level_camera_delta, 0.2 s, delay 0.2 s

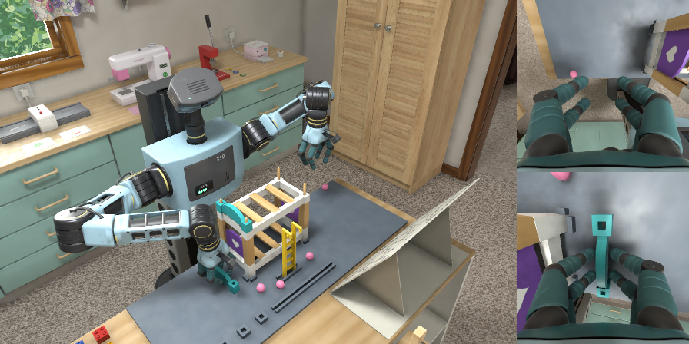R -146 881 778, 10 99 11, -67 15 -73, 18, tips 19 -17 131, 19 17 131, -19 17 131, -19 -17 131. L 157 722 1104, 0 100 0, -77 0 -64, 38, tips 19 27 131, 19 -27 131, -19 -27 131, -19 27 131. Base. Camera 923, -2 57 82, 100 4 0

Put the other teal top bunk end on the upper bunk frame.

R500500500500500500492t500505500i500496500m500495500r500505500 L500500500500500500501t500500500m500500500r500501500 B500500500
